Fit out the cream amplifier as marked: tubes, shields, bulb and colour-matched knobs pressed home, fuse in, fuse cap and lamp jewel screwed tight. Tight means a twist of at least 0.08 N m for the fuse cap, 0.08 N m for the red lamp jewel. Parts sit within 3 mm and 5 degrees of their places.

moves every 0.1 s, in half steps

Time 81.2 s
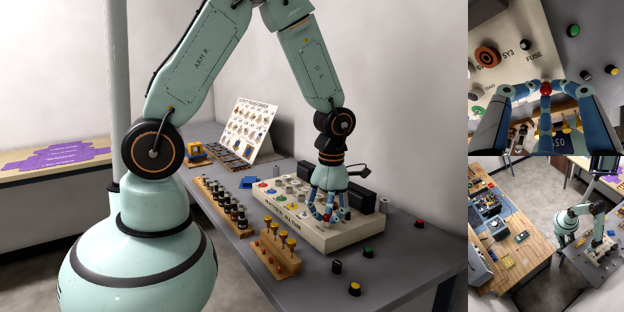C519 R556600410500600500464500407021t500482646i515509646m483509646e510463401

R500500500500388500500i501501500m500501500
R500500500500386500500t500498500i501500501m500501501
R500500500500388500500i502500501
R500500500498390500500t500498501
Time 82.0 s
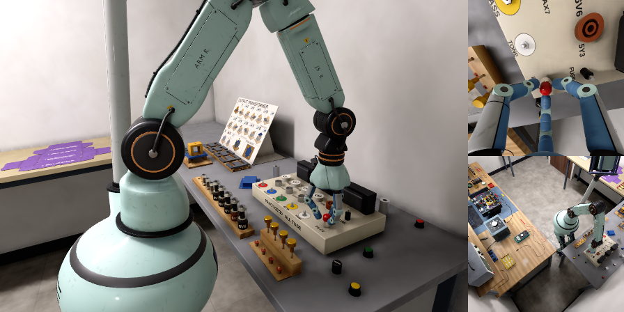C519 R556600410500600500597500475026t500479647i518510646m482510646e510463401

R500500500500390500500
R500500500500388500500
R500500500500386500500
R500500500500388500500
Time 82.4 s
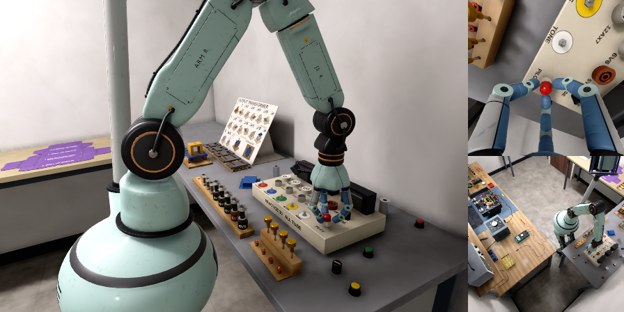C519 R556600410501600500583499555026t500479647i519511646m482510646e510463401

R500500500500388502500
R500500500500390502500
R502500500500390500500
R500500500500388500500
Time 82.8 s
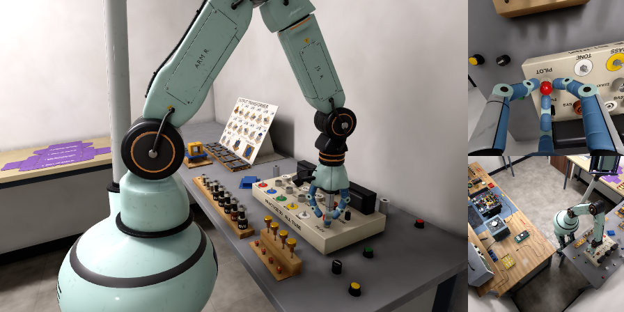C519 R556600410500600501515500599026t500479647i519511646m482510646e510463401

R500500500500388500500
R500500500500388500500
R500500500500388500500
R500500500500388500500
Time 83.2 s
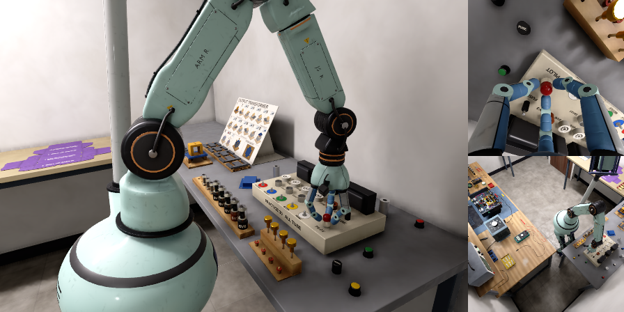C519 R556600410500600500436499577026t500479647i519511646m482510646e510463401

R500500500500388500500
R500500500500394500500
R500500500500412500500
R500500500500436500500
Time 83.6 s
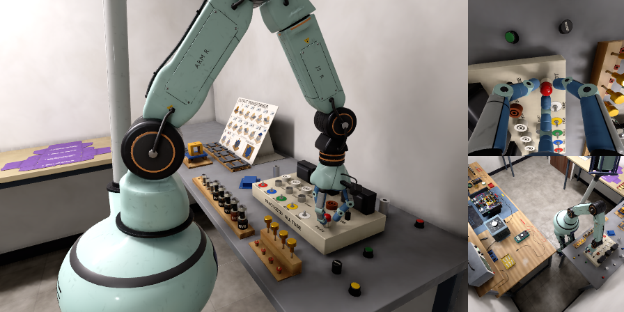C519 R556600410500600500401500512026t500479647i519511646m482510646e510463401

R500500500500466500500
hold
hold
Rt500506499i497498500m504498500
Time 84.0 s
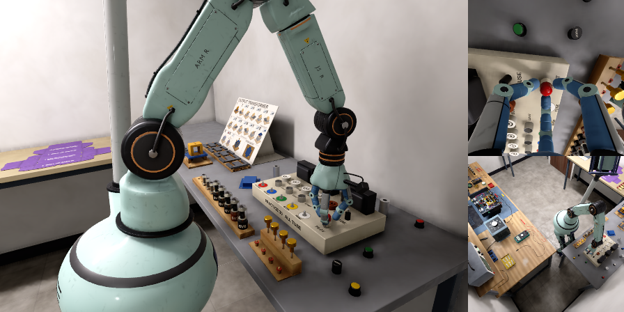C519 R556600410500600500400500497026t500479647i519511646m482510646e510463401

R500498500
Rt500505500i497498500m504498500
Rt500499500i496498500m504497500
Rm500500499
Rt500501500i499500500m502499499
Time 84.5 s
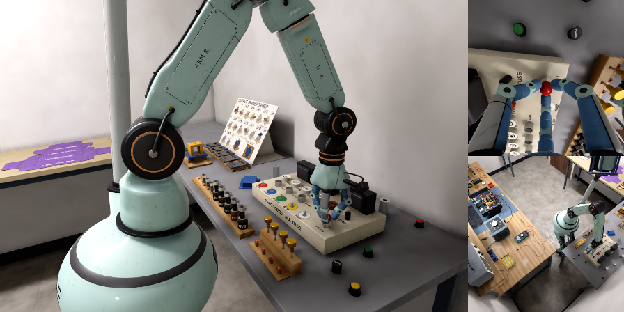C519 R556600410500600500400500497019t500483646i515508647m485509647e510463401

Rt500508497i493496496m510495495
Rt500513495i487492492m516491492
Rt500510496i489494494m514492493
Rt500511495i487493493m515491492
R500500500500504500500
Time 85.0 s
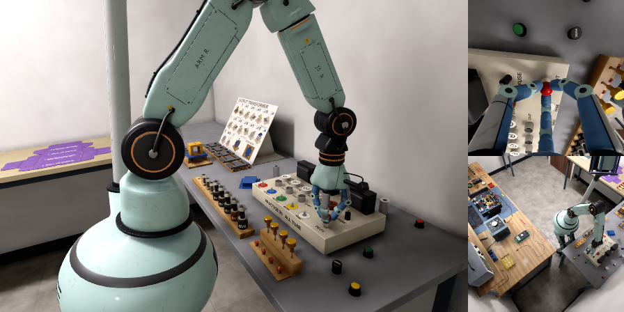C519 R556600410500600500400500497015t500485646i514507646m486508647e510463401

R500500500500528500500i487494493
R500500500500558500500
R500500500500584500500
R500500500500602498500i486494493m515490491
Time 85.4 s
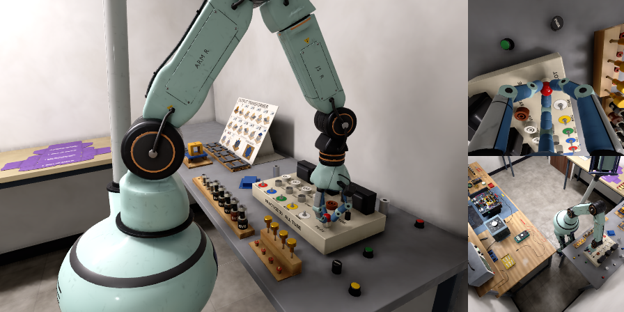C519 R556600410500600500410500545015t500486646i514507646m487508646e510463401

R500500500500610498500t500513493i484493491m517489489
R500500500500610500500t500514493i482492490m519488488
R500500500500612500500t500515492i481492489m520487487
R500500500500612500500
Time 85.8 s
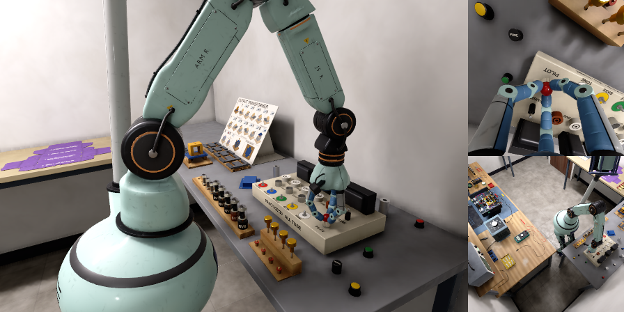C519 R556600410500600500472500596014t500486646i514507646m487508646e510463401

R500500502500612500500
R500500502500612500500
R502500500500612500500
R502500500500614500500
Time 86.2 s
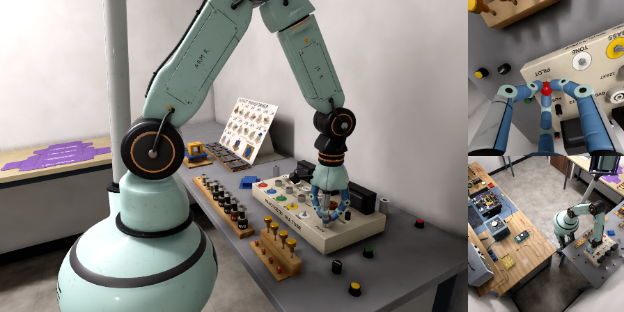C519 R555600410500600500553500585014t500486646i514507645m487508646e510463401

R502500501500612498500
R502500501500614498500i480493489m519487487
R502498500500612500500
R502500500500614500500
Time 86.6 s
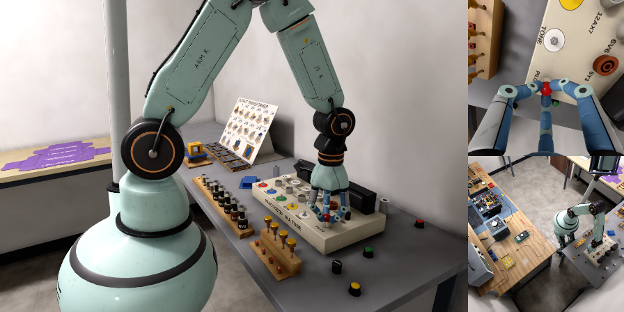C519 R555600410500600500598500517014t500486646i514507645m487508646e510463401

R502500500500614498500
R502498500500612498500
R502500500502612500500
R501500498502610500500i481494490
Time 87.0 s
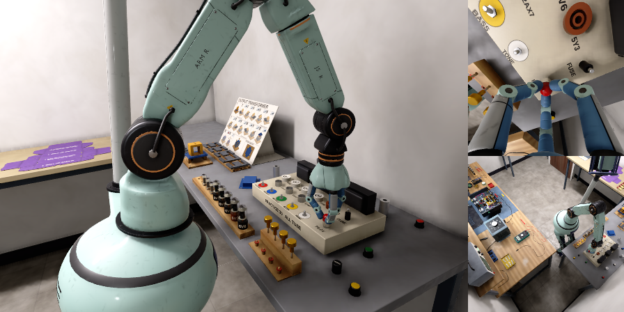C519 R555600410500600500578500438014t500486646i513507645m487508646e510463401

R501498498500614500500
R501500498498612500500
R501500498500612498500
R501500498500614498500
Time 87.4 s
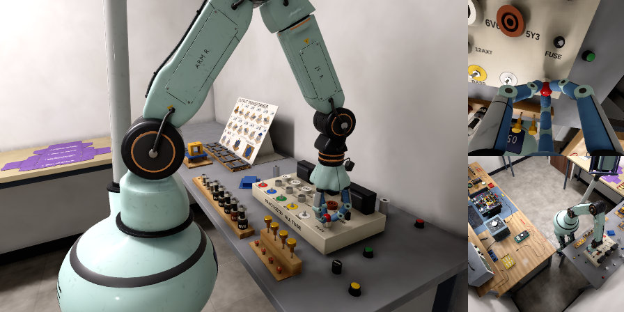C519 R556600410500600500506500400014t500486646i513507645m486507646e510463401

R500500498500612500500
R500500498500612500500
R500500498500612500500
R500498498500608500500
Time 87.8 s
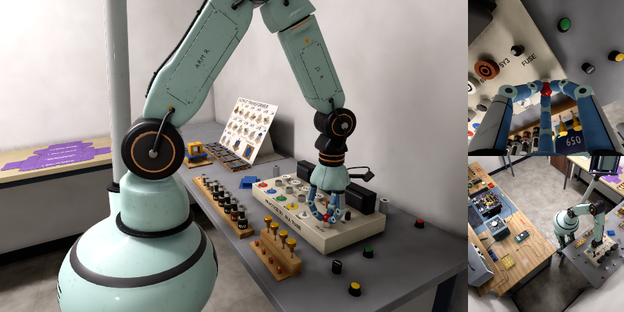C519 R556600410500600500430500428014t500486646i513508645m486507646e510463401

R500500500500586500500
R500500500500564500500
R500498500500534500500t500513494i485495493m518490489
R500498500498512500500t500510495i488497495m516492491
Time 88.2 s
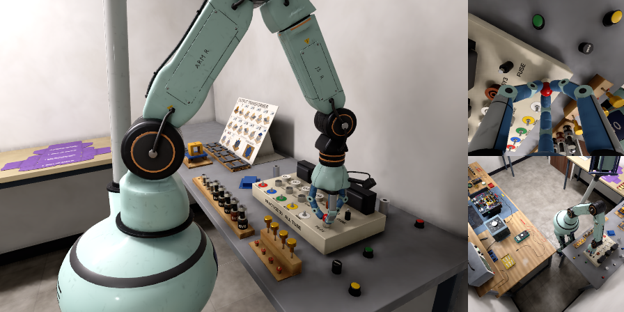C519 R556600410500600500408500461014t500486646i513508646m486508646e510463401

hold
Rm516491491
R498500499500494500500t500508496i490497495m512493493
R498500500500470500500t500503499i497499499m504498498
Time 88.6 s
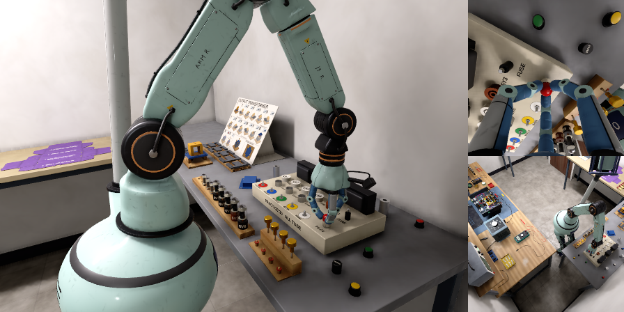C519 R556600410500600500410500457015t500485646i513508646m486508646e510463401

R500500500500442500500t500499500i501501500m499501500
R500500500500416500500t500497500i503502500m498502500
R498500500500398500500t500496500i504502500m497502500
R498500500500390500500
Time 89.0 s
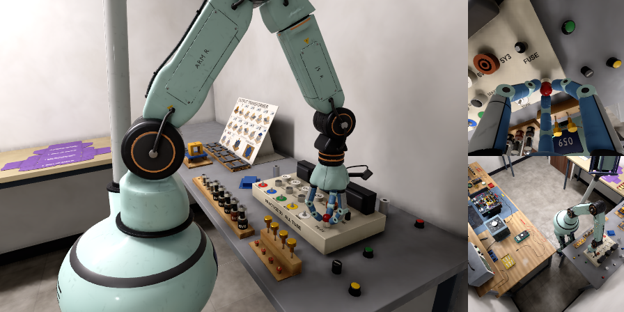C519 R556600410500600499454500411023t500482646i516510646m483510647e510463402

R500500500500388502500t500498500i501500500
R502500500500388502500t500498500i501500500
R502500500500390500500
R500500500500390500500
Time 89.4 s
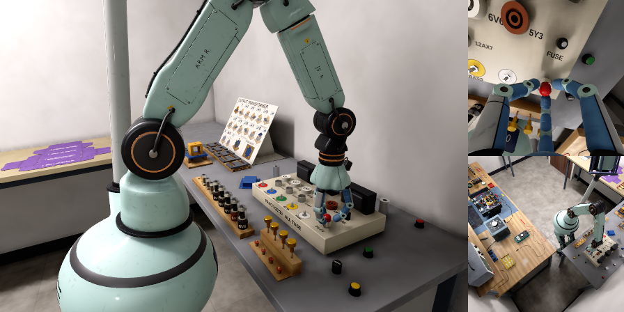C519 R556600410500600499535499406025t500479646i518511646m482510647e510463402

R498500500500388500500
R500500500500388502500
R500500500500388502500
R500500498500390500500
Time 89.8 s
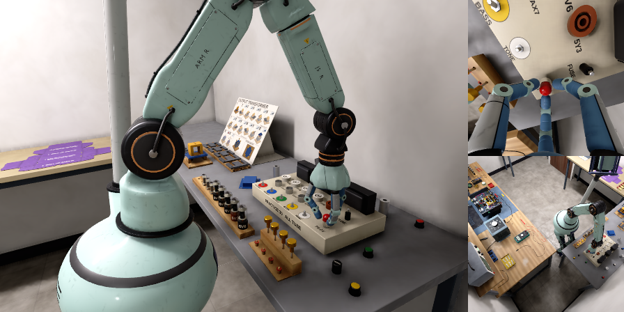C519 R556600410500600500593500464026t500479646i518511646m482510647e510463402

R500500500500388500500
R500500500500390502500
R500500500500394502500
R500500500500412500500
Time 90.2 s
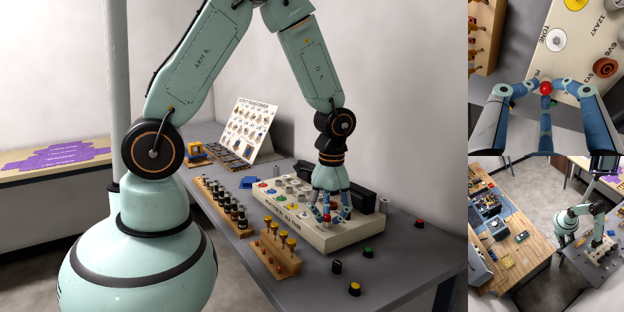C519 R556600410500600500591500541026t500479646i518511646m482510647e510463401

R500500500500436500500
R500500500500466500500
hold
hold
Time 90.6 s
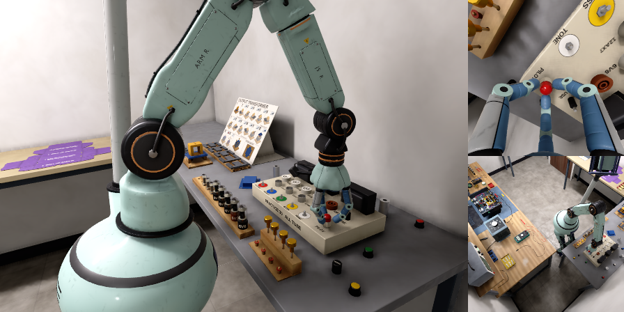C519 R556600410500600500580500559026t500479646i518511646m482510647e510463401

R500500500500500500500t500505500i497498500m505498500
hold
Rt500505500i497498500m505497499
Rt500499500i496498501m505497500
Rt500501500i500499500m501499500
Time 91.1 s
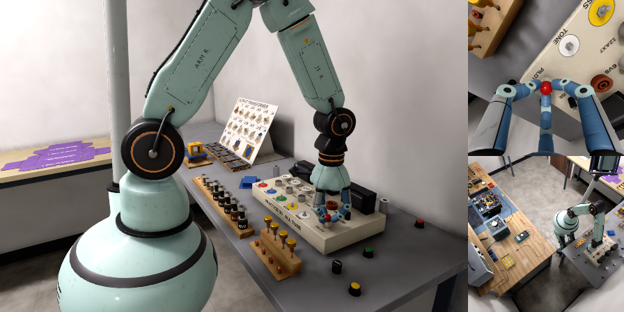C519 R556600410500600500580500560018t500482647i515509647m486508647e510463401

Rt500508496i492495495m509495495
R500500500t500515493i484491490m516491490
Rt500518491i479488487m521488486
Rt500517491
hold
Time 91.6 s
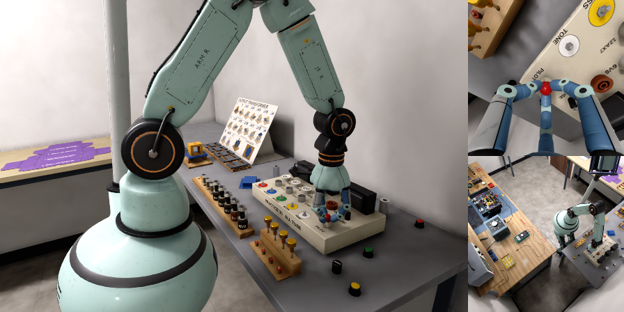C519 R556600410500600500580500559014t500485646i514508646m488507646e510463401

R500498500500506500500i481489488
R500498500500534500500
R500498500500564500500
R500498500500590500500
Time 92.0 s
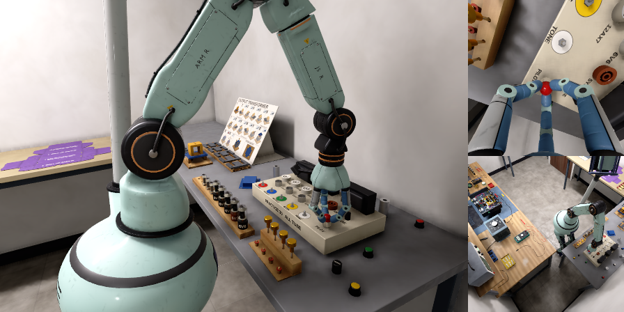C519 R556600410500600500593500538014t500485646i514507646m488508646e510463401

R500498500500604500500
R500498500500610498500
R502498500500604498500
R502498500500584500500i480491488m519487487
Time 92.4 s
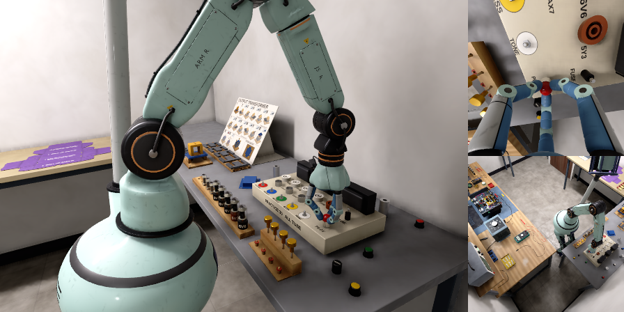C519 R556600410500600500592500462014t500485646i514507646m488508646e510463401

R502498500500566500500
R502498500500552500500
R500498500500542500500
R502498500500536498500
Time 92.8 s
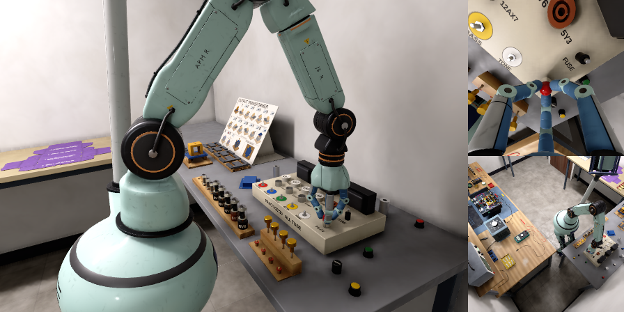C519 R556600410500600500569500428014t500485646i514508646m488507646e510463401

R502498500500536498500
R502498500500538500500
R502498500500538500500
R502498500500536500500
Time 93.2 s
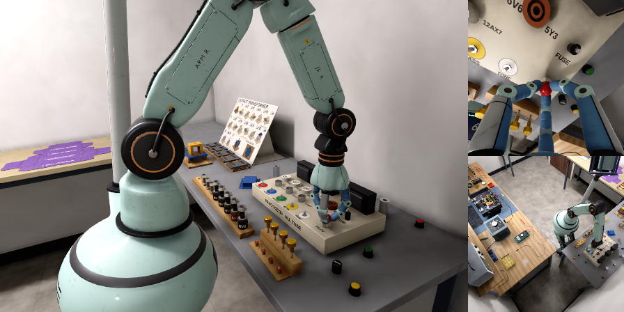C519 R556600410500600500546500411014t500485646i513508646m488507646e510463401

R502498500500536500500
R502498500500536500500
R502498500500536498500
R502498500500538498500m520487486
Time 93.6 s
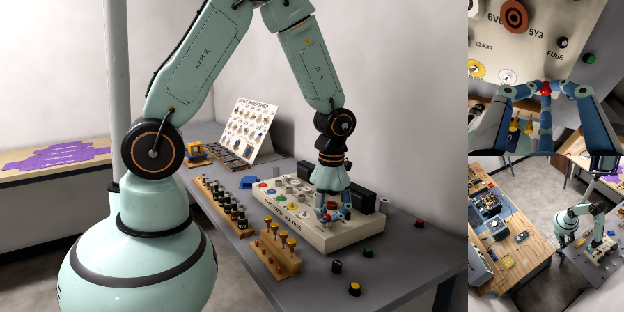C519 R556600410500600500520500402014t500485646i513508646m488507646e510463401

R502498500500538500500
R502498500500536500500
R502498500500536500500
R502498500500536500500
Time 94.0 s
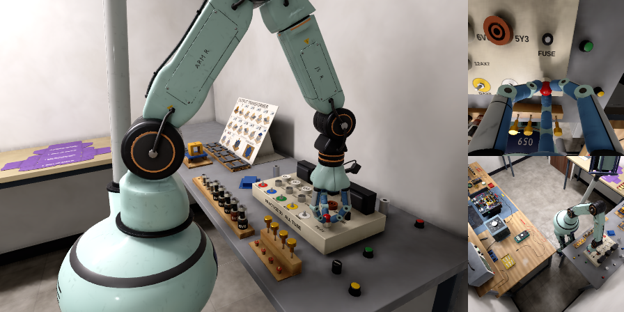C519 R555600410500600500492500400014t500485646i514508646m489508646e510463401

R502498500500538498500m518485486
R502498500500538498500
R504498499500538500500
R504498499500538500500m517484487
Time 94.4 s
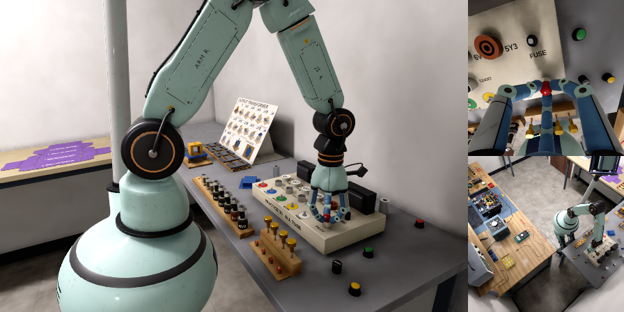C519 R555600410500600500465500406014t500485646i514507646m489509646e510463401

R504498499500536500500
R504498499500526500500i480493488m516482487
R504498499500518498500
R504498499500510498500
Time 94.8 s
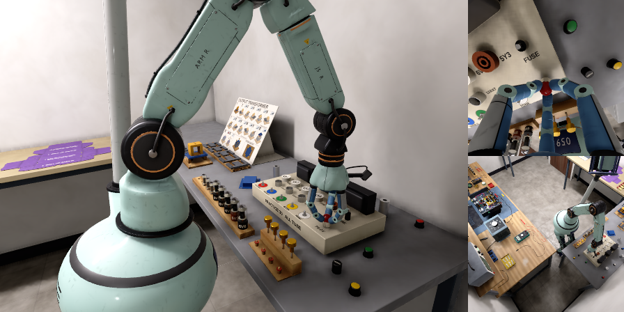C519 R555600410500600500447500415014t500485646i514506645m490509646e510463401

Ri479494489m515481487
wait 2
Rt500508496i489497495m509491494
Rt500501500i500499500m501500500
Rt500498500i502501500m498501500
Rt500496500i503502500m497501500
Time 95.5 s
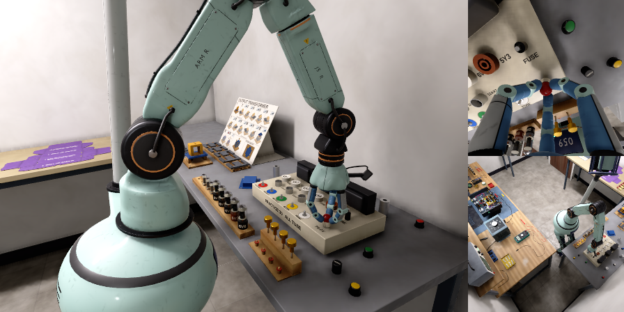C519 R556600410500600500445500416018t500483647i515507646m488512647e510463401

Rt500492500i506505500m492502500
Rt500493500m491502499
Rm493501500
R498500500m497500500
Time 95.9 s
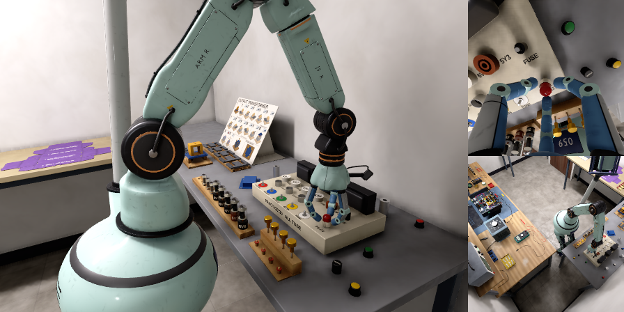C519 R556600410500600500445500416033t500476646i521511646m479513646e510463401

hold
hold
Ri500501500
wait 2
R500482500t500498500i502501500m498500500
R500462498500496500500
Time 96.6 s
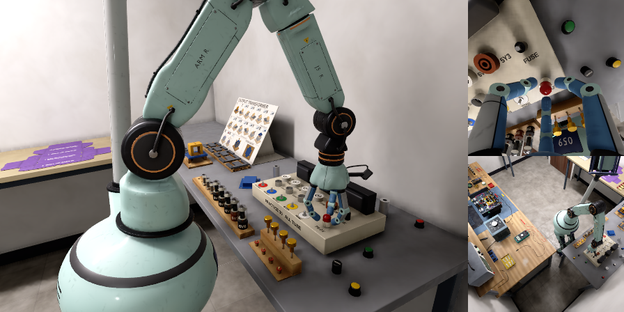C519 R556599410500600500446500416034t500475646i522512646m478513646e509462401

R501456485500478500500
R502460473500458500500
R504476464500440502500
R505494460500430502500
